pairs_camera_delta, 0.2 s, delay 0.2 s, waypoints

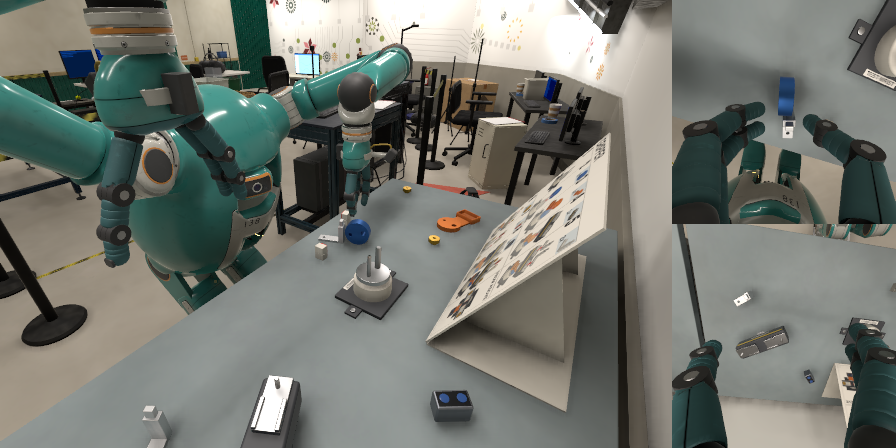R -157 -12 343, 2 87 50, 43 -46 78, 126, tips 0 -75 146, 12 74 147, -12 74 147. L 45 -45 747, 2 87 49, -31 47 -82, 39, tips 0 28 145, 12 -27 147, -12 -28 147. Base. Camera 433, -2 -87 -50

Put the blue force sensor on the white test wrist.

R: position x=+0 y=+0 z=+0 | L: position x=+1 y=+8 z=+7 rotation rx=+0.2 ry=-0.1 rz=+0.2 grip=+1 thumb thumb_x=+0 thumb_y=+1 thumb_z=+0 index index_x=+0 index_y=-1 index_z=+0 middle middle_x=+0 middle_y=+0 middle_z=+0 | base forward=+0 left=-1 turn_left=+0.0
